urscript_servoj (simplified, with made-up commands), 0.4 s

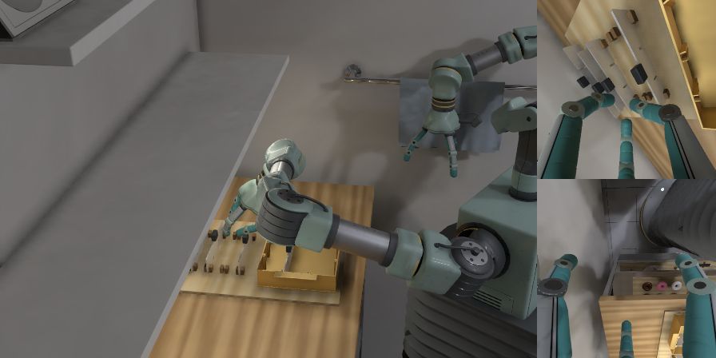R joints -18 144 27 121 -67 77 111, 370 -259 1021, 0 0 -100, 0 100 0, 142, tips 0 -82 147, 71 41 147, -71 41 147. L joints 115 41 -110 101 -135 99 -118, 607 286 971, 47 27 -84, -71 -46 -54, 30, tips 0 14 147, 24 -14 147, -24 -14 147. Torso joints 251. Base. Camera -451 1290 1911, 60 -64 -48, -74 -67 -3
right: servoj([-0.3169, 2.5078, 0.4715, 2.1146, -1.1647, 1.3458, 1.9401])
right: rq_move(0)
right: set_thumb([0.000, -0.082, 0.147])
right: set_index([0.071, 0.041, 0.147])
right: set_middle([-0.071, 0.041, 0.147])
left: servoj([2.0132, 0.7096, -1.9249, 1.7557, -2.3627, 1.7292, -2.0649])
left: rq_move(200)
left: set_thumb([0.000, 0.014, 0.147])
left: set_index([0.024, -0.014, 0.147])
left: set_middle([-0.024, -0.014, 0.147])
set_torso([0.251])
set_base([0.000, 0.000, 0.0000])

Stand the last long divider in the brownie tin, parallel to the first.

left: servoj([1.9066, 0.6452, -1.9453, 1.3814, -2.4283, 1.5138, -2.1951])
left: set_thumb([0.000, 0.013, 0.146])
left: set_middle([-0.025, -0.014, 0.147])
set_base([0.000, 0.000, 0.0001])
